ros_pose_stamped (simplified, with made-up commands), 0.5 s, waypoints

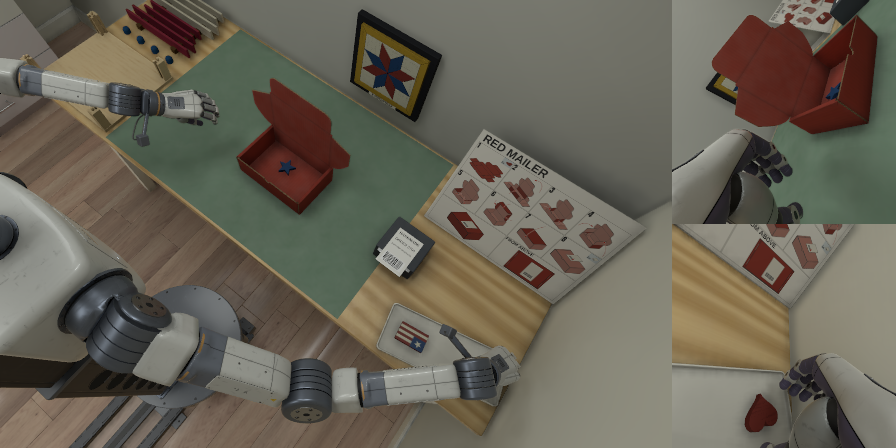R 459 -806 863, -9 -18 -98, 90 -43 0, 62, tips 15 9 124, 21 85 125, 4 85 125, -12 85 122, -28 87 110. L 552 179 899, 42 -1 -91, -62 73 -30, 30, tips 15 -24 124, 21 -69 126, 4 -69 125, -12 -70 122, -27 -72 109. Base. Camera 178 -510 1837, 34 20 -92, 60 -80 5
right_pose: {position: {x: 0.4586, y: -0.8063, z: 0.8629}, orientation: {x: 0.842, y: 0.530, z: -0.086, w: 0.052}}
right_gripper: {position: 0.0616}
right_thumb: {thumb_x: 0.0149, thumb_y: 0.0085, thumb_z: 0.1243}
right_index: {index_x: 0.0212, index_y: 0.0851, index_z: 0.1251}
right_middle: {middle_x: 0.0040, middle_y: 0.0853, middle_z: 0.1252}
right_ring: {ring_x: -0.0122, ring_y: 0.0853, ring_z: 0.1219}
right_little: {little_x: -0.0279, little_y: 0.0874, little_z: 0.1096}
left_pose: {position: {x: 0.5520, y: 0.1795, z: 0.8986}, orientation: {x: -0.360, y: 0.907, z: -0.086, w: 0.200}}
left_gripper: {position: 0.0301}
left_thumb: {thumb_x: 0.0146, thumb_y: -0.0242, thumb_z: 0.1244}
left_index: {index_x: 0.0208, index_y: -0.0692, index_z: 0.1259}
left_middle: {middle_x: 0.0043, middle_y: -0.0694, middle_z: 0.1254}
left_ring: {ring_x: -0.0122, ring_y: -0.0697, ring_z: 0.1217}
left_little: {little_x: -0.0275, little_y: -0.0716, little_z: 0.1093}
base: {forward: 0.0000, left: 0.0000, turn_left: 0.000}

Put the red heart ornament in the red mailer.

right_pose: {position: {x: 0.4618, y: -0.8098, z: 0.8174}, orientation: {x: 0.839, y: 0.533, z: -0.089, w: 0.056}}
right_gripper: {position: 0.0615}
right_thumb: {thumb_x: 0.0149, thumb_y: 0.0086, thumb_z: 0.1243}
right_index: {index_x: 0.0212, index_y: 0.0852, index_z: 0.1251}
right_middle: {middle_x: 0.0040, middle_y: 0.0856, middle_z: 0.1251}
right_ring: {ring_x: -0.0122, ring_y: 0.0855, ring_z: 0.1219}
right_little: {little_x: -0.0280, little_y: 0.0873, little_z: 0.1096}
left_pose: {position: {x: 0.5520, y: 0.1799, z: 0.8986}, orientation: {x: -0.360, y: 0.907, z: -0.086, w: 0.200}}
left_gripper: {position: 0.0297}
left_thumb: {thumb_x: 0.0148, thumb_y: -0.0242, thumb_z: 0.1243}
left_index: {index_x: 0.0207, index_y: -0.0693, index_z: 0.1258}
left_middle: {middle_x: 0.0043, middle_y: -0.0694, middle_z: 0.1253}
left_little: {little_x: -0.0276, little_y: -0.0717, little_z: 0.1093}
base: {forward: -0.0002, left: 0.0000, turn_left: 0.000}
